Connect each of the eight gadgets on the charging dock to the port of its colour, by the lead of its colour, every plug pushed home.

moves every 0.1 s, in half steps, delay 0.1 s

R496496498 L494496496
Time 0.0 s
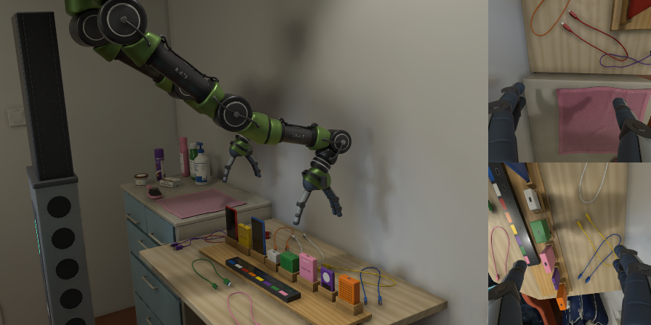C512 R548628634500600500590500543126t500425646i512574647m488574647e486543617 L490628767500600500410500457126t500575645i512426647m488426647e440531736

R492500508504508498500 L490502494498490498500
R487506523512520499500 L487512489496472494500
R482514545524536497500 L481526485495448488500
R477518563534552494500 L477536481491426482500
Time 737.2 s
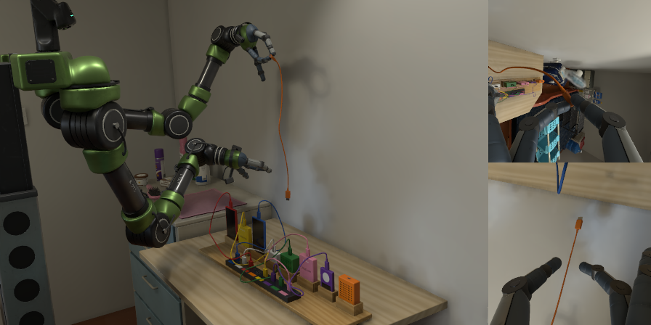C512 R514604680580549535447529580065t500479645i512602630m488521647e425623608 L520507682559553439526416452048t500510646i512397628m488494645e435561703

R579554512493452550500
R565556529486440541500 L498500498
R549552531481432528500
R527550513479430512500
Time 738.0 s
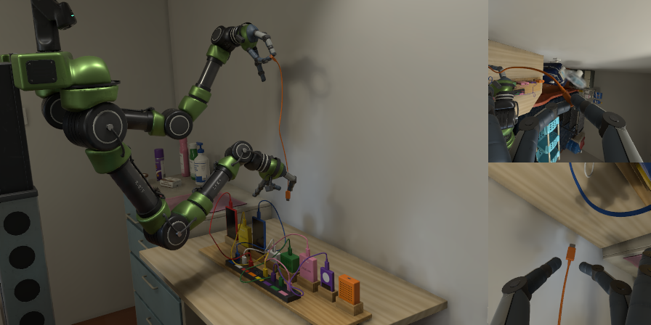C512 R526621683534575557406523526065t500479645i512602630m488521647e436623601 L520507682559553439526416452048t500510646i512397628m488494645e435562703

hold
hold
R498500500
hold
hold
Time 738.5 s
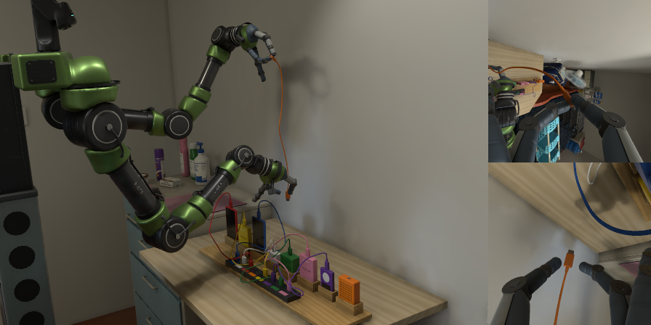C512 R527623682533576556406524524065t500479645i512602630m488521647e436623600 L520507682559553439526416452048t500510646i512397628m488494645e435562703

hold
R498498500
hold
R496498502
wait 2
R498498498
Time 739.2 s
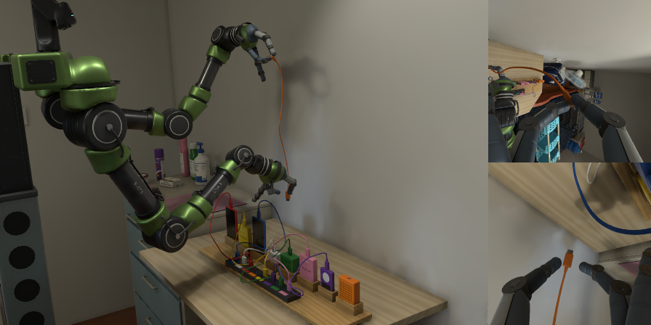C512 R526623683533576556406524524065t500479645i512602630m488521647e436623601 L520507682559553439526416452048t500510646i512397628m488494645e435562703

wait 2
R507508511502496498500
R516516524502494498500
R521518530
R519514530502496500500
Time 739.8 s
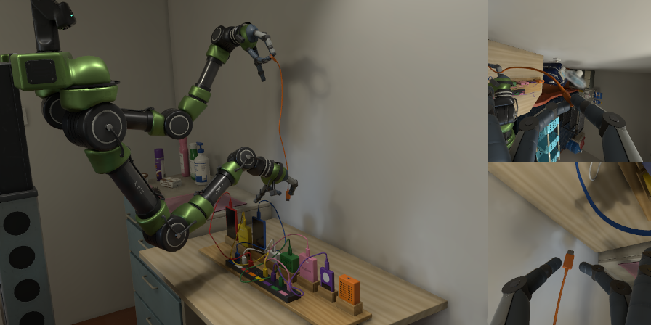C512 R529625686532575558405524522065t500479645i512602630m488521647e437622602 L520507682559553439526416452048t500510646i512397628m488494645e435562703

R510508519
hold
hold
hold
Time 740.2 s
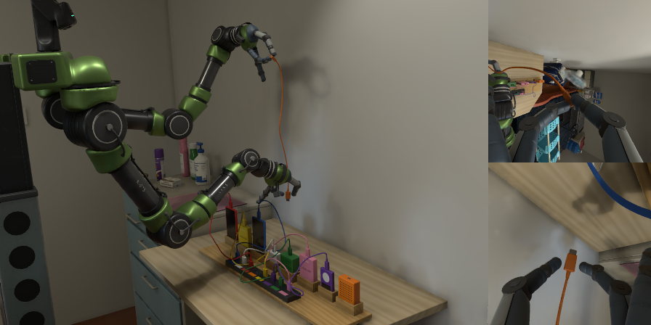C512 R530626689532575559405524521065t500479645i512602630m488521647e438621603 L520507682559553439526416452048t500510646i512397628m488494645e435562703

hold
hold
R500500500t500507500m500482495
Rm500477490
Rm500478490
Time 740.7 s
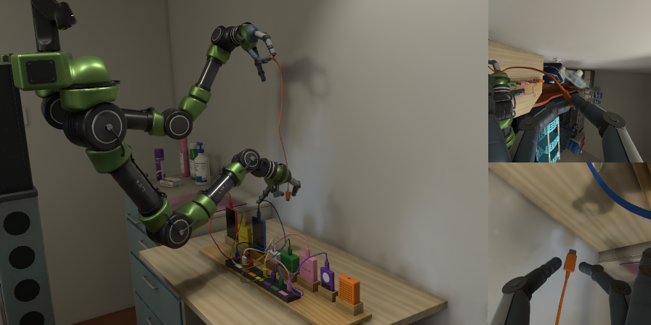C512 R530627689532575559405524521058t500482645i512602630m488513645e438621603 L520507682559553439526416452048t500510646i512397628m488494645e435562703

Rt500505500m500479488
Rt500509498m500480487
Rt500514496m500480487
Rt500521493m500480487
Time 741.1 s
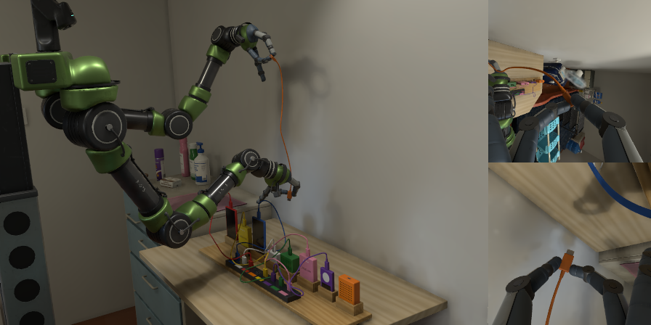C512 R530627689532575559405524521057t500479648i512602630m488505640e438621603 L520507682559553439526416452048t500510646i512397628m488494645e435562703

Rt500526490
Rt500530486
hold
hold
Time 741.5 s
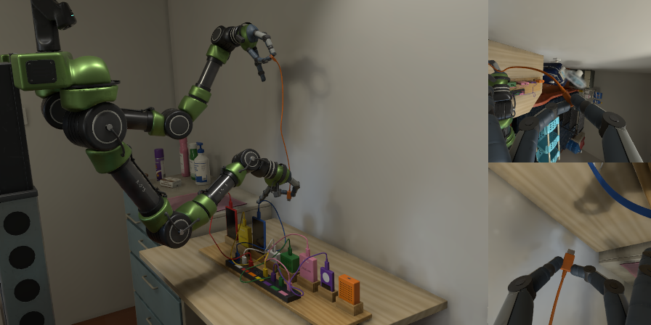C512 R530627689532575559405524521054t500485646i512602630m488509642e438621603 L520507682559553439526416452048t500510646i512397628m488494645e435562703

hold
hold
hold
hold
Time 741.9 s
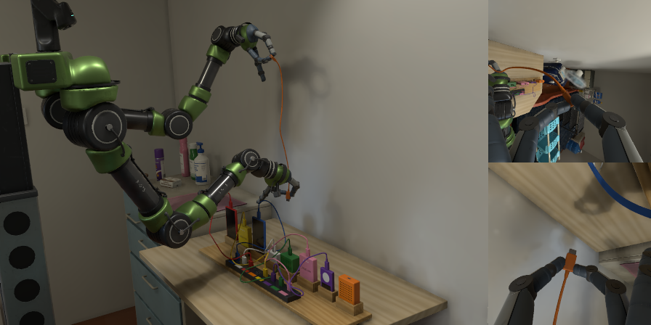C512 R530627689532575559405524521053t500486646i512602630m488510642e438621603 L520507682559553439526416452048t500510646i512397628m488494645e435562703

R512474501501504494500 L494512499507500495500
R530446501499510488500 L490532499514502485500
R555412489498516476500 L484564498525504472500
R569394471494524463500 L478594496536508459500
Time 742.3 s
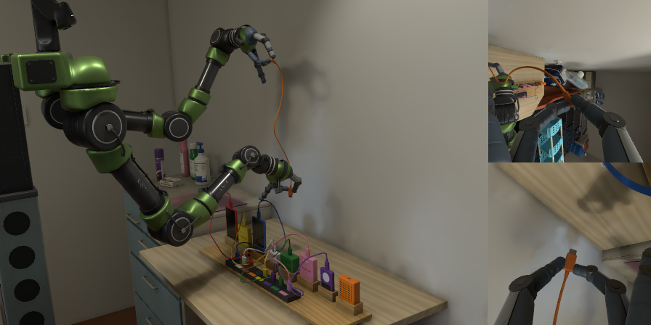C512 R535619688539573557408530525053t500486646i512602630m488510642e441619605 L519512682563552442519418446048t500510646i512397628m488494645e434567703

R568386441490528455500 L473614491543508450500
R555386415487530452500 L467624485546510446500
R531396391485530452500 L458628476546510444500
R507408374482532456500 L451630471546510444500
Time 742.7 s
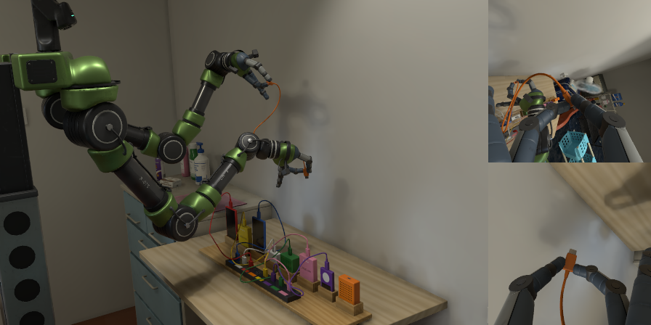C512 R546600676565562543424555536053t500486646i512602630m488510642e442618606 L515533681575545452493433426048t500510646i512397628m488494645e426588699

R480428363482532460500 L441630468544510444500
R458444359481532466500 L435628465542510446500
R438464359481530474500 L425626462539510450500
R422480361480528480500 L419620462537510451500
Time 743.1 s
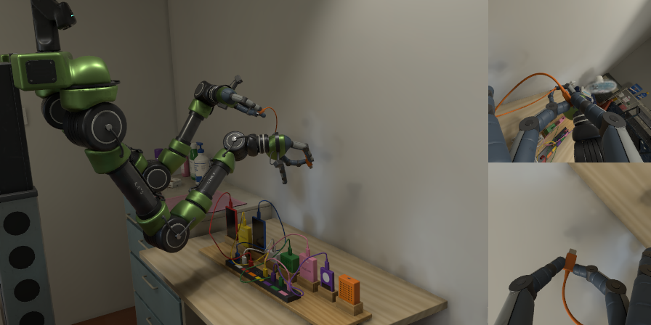C512 R541589652583550524445573541053t500486646i512602630m488510642e434625598 L504555675586530458471460413048t500510646i512397628m488494645e409610691

R407498366481524486500 L413614461535508453500
R398512373483522492500 L409610461533508453500
R391526382486520499500 L402606458533508455500
R386538390488516503500 L398604460531506455500
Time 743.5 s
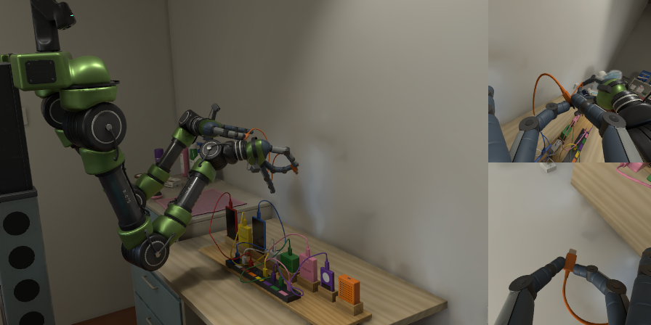C512 R525590630588546507455580540053t500486646i512602630m488510642e420632585 L489574668590513458460488409048t500510646i512397628m488494645e387626682

R381552402489512509500 L394600459528506457500
R380564412490508515500 L391598461528504457500
R381580426494502521500 L391598461528502457500
R385596440497498526500 L393600465527500456500
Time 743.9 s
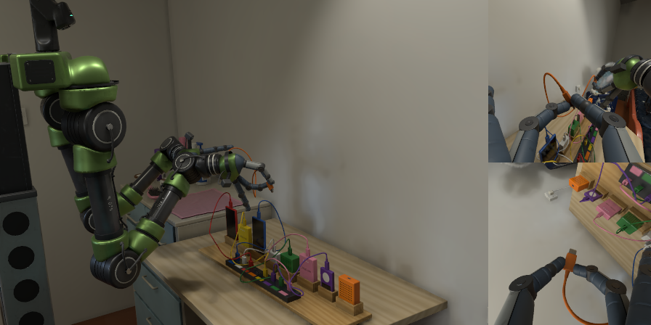C512 R505600614585552500451579538053t500486646i512602630m488510642e402634567 L471591662590497458458514410048t500510646i512397628m488494645e360634670

R393612461503494530500 L403604470526498458500
R403626480509492535500 L414608477526494462500
R418636500516492538500 L433614487526492464500
R432642515524494537500 L450620499526488466500
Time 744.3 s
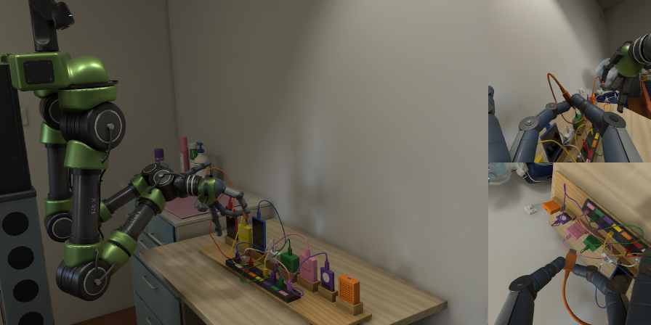C512 R488621609574567507436567538053t500486646i512602630m488510642e390631549 L456609658589482459467537413048t500510646i512397628m488494645e337633659

R452644535535498536500 L475632510527486469500
R475644552543502532500 L494640518527484473500
R513634568550508527500 L514632523526484479500
R547620575552514519500 L525616527524484482500
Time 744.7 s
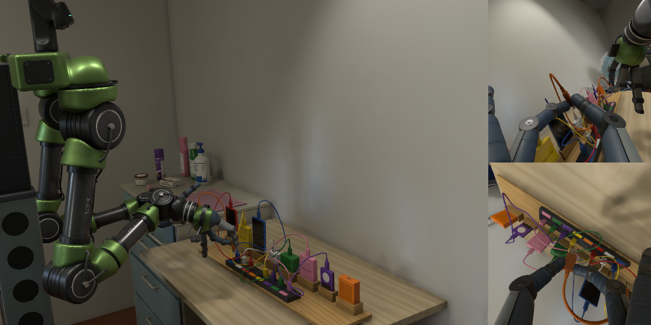C512 R482646617561576523426544551053t500486646i512602630m488510642e387630545 L453632660589472463483554418048t500510646i512397628m488494644e331632655

R563592569539512512500 L526582523517488490500
R563564557 L520550516511492495500
R556540546 L509522507
R549528537
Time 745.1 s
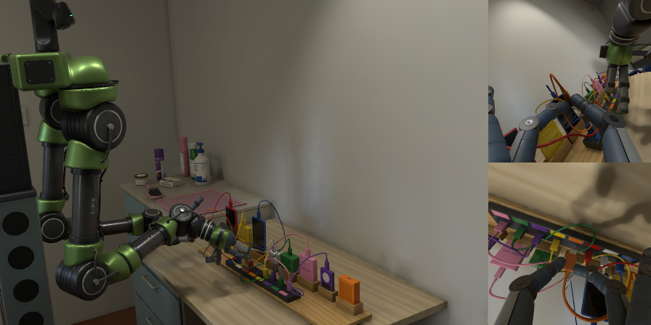C512 R493659628558574533427530562053t500486646i512602630m488510642e393633555 L457643664589470466490561422048t500510646i512397628m488494644e334633657

R537518528
R528512519 L498498500
hold
hold
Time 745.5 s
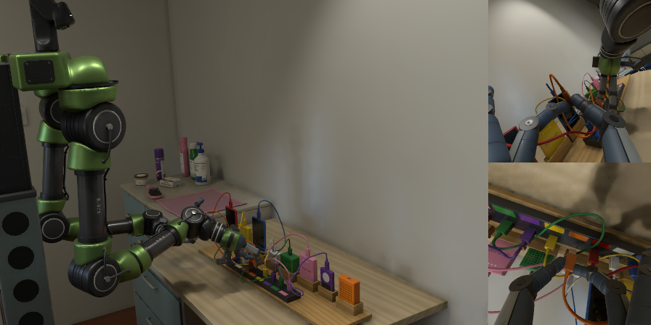C512 R499662633558574533427530562053t500486646i512602630m488510642e397634561 L457643664589471466490561422048t500510646i512397628m488494644e334632657

hold
hold
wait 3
L500498500
hold
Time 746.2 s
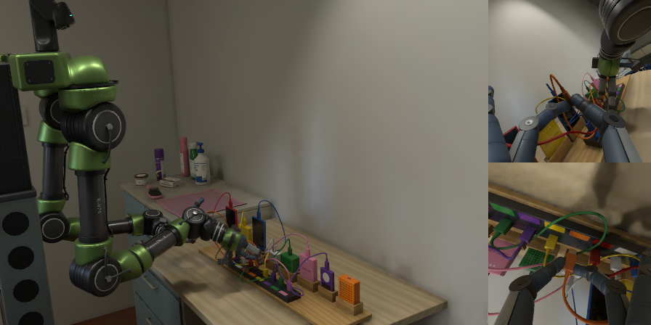C512 R499662633558574533427530561053t500486646i512602630m488510642e397634561 L458643664589471466490561422048t500510646i512397628m488494644e334633657

hold
hold
R502506504499498494500
R503514506497496490500 L498500500500500498500
R501518506
